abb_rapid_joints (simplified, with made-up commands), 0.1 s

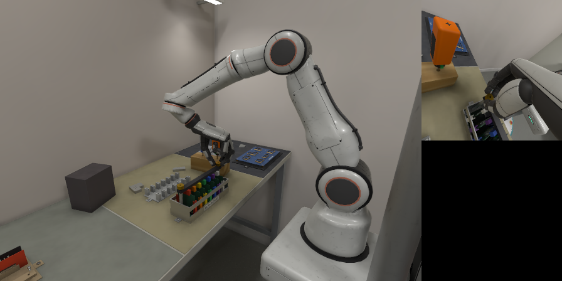R joints -10 22 96 -67 119 105, 519 -41 133, -6 -9 -99, -65 -75 10, 14, tips 21 48 176, 34 82 177, 9 84 178, -14 60 80, -31 60 73. Torso joints 432. Base. Camera -31 611 494, 64 -71 -30, -74 -67 -1
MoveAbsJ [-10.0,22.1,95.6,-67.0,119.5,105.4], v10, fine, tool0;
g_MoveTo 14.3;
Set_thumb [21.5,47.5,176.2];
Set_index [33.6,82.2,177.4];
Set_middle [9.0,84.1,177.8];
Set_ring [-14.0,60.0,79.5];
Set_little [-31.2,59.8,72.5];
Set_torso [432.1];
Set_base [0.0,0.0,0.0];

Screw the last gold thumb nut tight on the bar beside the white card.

MoveAbsJ [-9.3,22.9,94.2,-66.9,121.8,105.9], v60, fine, tool0;
g_MoveTo 0.3;
Set_thumb [23.4,71.0,168.1];
Set_index [31.5,73.9,174.3];
Set_middle [8.5,72.8,173.0];
Set_ring [-14.2,60.4,79.0];
Set_little [-30.7,59.8,72.5];
Set_base [-0.1,0.0,0.0];
